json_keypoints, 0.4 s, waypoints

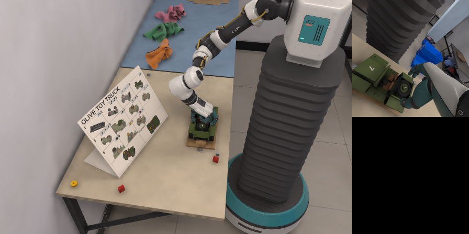R 306 -329 908, -3 -3 -100, -26 97 -2, 67, tips 15 6 124, 24 88 126, 7 87 125, -10 40 66, -22 39 60. Base. Camera 1233 -24 1877, -65 -30 -70, -42 91 -1
{"arm": {"points": [308.9, -325.5, 1027.8, 316.7, -371.2, 908.9, 294.4, -287.4, 906.9], "thumb": [15.0, 5.8, 124.5], "index": [24.1, 87.7, 125.7], "middle": [6.5, 87.3, 125.3], "ring": [-10.0, 40.0, 65.7], "little": [-21.5, 38.7, 59.6]}, "base": [0.0, 0.0, 0.000]}

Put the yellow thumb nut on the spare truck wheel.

{"arm": {"points": [318.4, -329.6, 1034.1, 319.3, -363.6, 914.9, 309.9, -301.9, 913.5], "thumb": [15.0, 17.8, 124.5], "index": [24.1, 75.3, 125.7], "middle": [6.5, 75.3, 125.3], "ring": [-10.0, 40.0, 65.9], "little": [-21.2, 39.1, 58.9]}, "base": [0.3, 0.0, 0.000]}
